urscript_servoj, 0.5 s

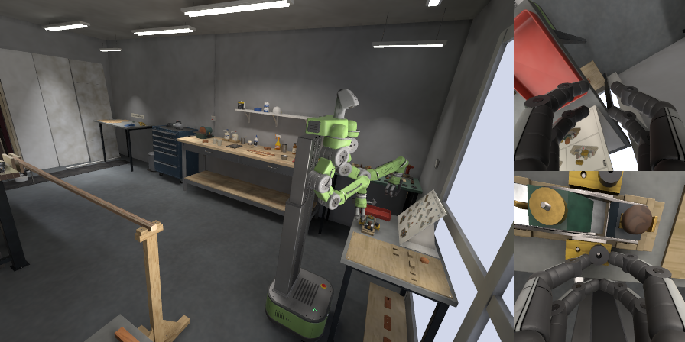R joints -62 -31 62 78 122 135 -90, 270 88 46, 13 -3 -99, 15 -99 5, 18, tips 16 -16 147, 18 17 146, -18 6 143, -18 -7 143. L joints 38 1 58 58 108 162 -53, 441 475 135, 0 0 -100, 54 84 0, 26, tips 18 21 146, 18 -21 147, -18 -21 147, -18 21 147. Torso joints 802. Base. Camera 278 -1432 766, -44 84 -32, 87 49 8
servoj([-1.0796, -0.5437, 1.0798, 1.3582, 2.1293, 2.3506, -1.5654]) # right
rq_move(220) # right
set_thumb([0.016, -0.016, 0.147]) # right
set_index([0.018, 0.017, 0.146]) # right
set_middle([-0.018, 0.006, 0.143]) # right
set_ring([-0.018, -0.007, 0.143]) # right
servoj([0.6553, 0.0259, 1.0120, 1.0091, 1.8840, 2.8210, -0.9187]) # left
rq_move(203) # left
set_thumb([0.018, 0.021, 0.146]) # left
set_index([0.018, -0.021, 0.147]) # left
set_middle([-0.018, -0.021, 0.147]) # left
set_ring([-0.018, 0.021, 0.147]) # left
set_torso([0.802])
set_base([0.000, 0.000, 0.0000])

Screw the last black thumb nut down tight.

servoj([-1.0778, -0.5437, 1.0799, 1.3608, 2.1274, 2.3467, -1.5646]) # right
rq_move(191) # right
set_thumb([0.019, -0.025, 0.146]) # right
set_index([0.018, 0.024, 0.147]) # right
set_middle([-0.018, 0.019, 0.145]) # right
set_ring([-0.018, -0.020, 0.146]) # right
servoj([0.6556, 0.0239, 1.0140, 1.0096, 1.8834, 2.8217, -0.9195]) # left
